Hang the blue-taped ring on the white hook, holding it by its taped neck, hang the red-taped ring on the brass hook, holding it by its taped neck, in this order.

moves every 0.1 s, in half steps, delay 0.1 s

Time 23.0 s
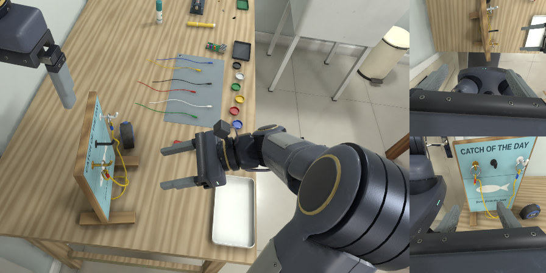C556 R494639323408539493492500600070e544557275 L448580318500600500599500485110e399543261

done
